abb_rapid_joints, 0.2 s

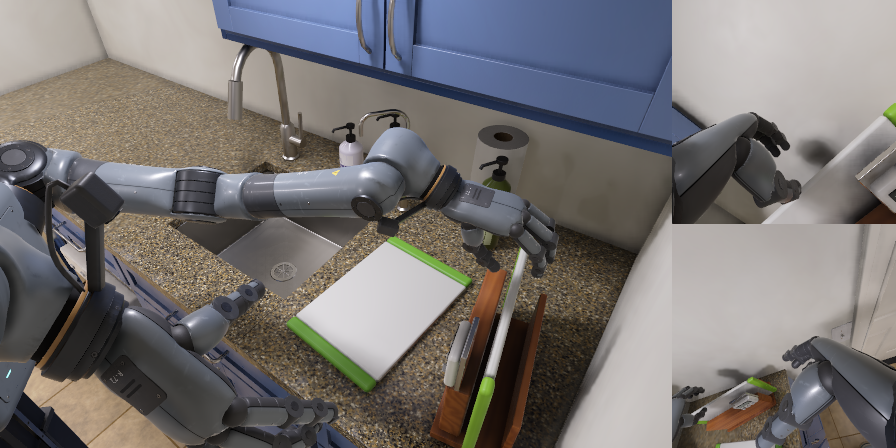R joints 56 91 -12 115 -97 91 -47, 521 -228 441, 62 56 -55, 37 -83 -42, 96, tips 17 -13 122, 29 106 124, 6 107 125, -18 107 121. L joints 76 12 -29 52 38 -48 1, 831 -34 300, 45 -15 -88, -70 55 -45, 45, tips 17 -16 123, 26 -77 124, 6 -78 124, -15 -78 121. Torso joints 916. Camera 561 -446 764, 4 76 -65, 99 -10 -5
T_ROB_R: MoveAbsJ [55.6,91.2,-11.5,114.8,-97.3,90.6,-47.1], vmax, fine, tool0;
T_ROB_R: g_MoveTo 96.0;
T_ROB_R: Set_thumb [16.8,-12.7,121.9];
T_ROB_R: Set_index [29.1,105.9,123.5];
T_ROB_R: Set_middle [5.6,107.0,124.6];
T_ROB_R: Set_ring [-18.0,106.8,121.1];
T_ROB_L: MoveAbsJ [75.7,12.1,-28.7,51.5,37.9,-47.7,0.6], vmax, fine, tool0;
T_ROB_L: g_MoveTo 45.3;
T_ROB_L: Set_thumb [17.1,-16.1,123.0];
T_ROB_L: Set_index [26.3,-77.4,124.3];
T_ROB_L: Set_middle [5.6,-78.3,124.1];
T_ROB_L: Set_ring [-15.4,-78.4,120.9];
Set_torso [916.4];

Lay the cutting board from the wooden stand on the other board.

T_ROB_R: MoveAbsJ [55.5,91.2,-11.5,114.8,-97.3,90.6,-47.1], vmax, fine, tool0;
T_ROB_L: MoveAbsJ [76.2,11.4,-29.2,49.6,37.6,-47.4,0.7], vmax, fine, tool0;
T_ROB_L: g_MoveTo 44.8;
T_ROB_L: Set_thumb [17.1,-17.1,123.0];
T_ROB_L: Set_index [26.4,-77.9,123.9];
T_ROB_L: Set_middle [5.6,-79.0,124.6];
T_ROB_L: Set_ring [-15.4,-75.4,120.9];
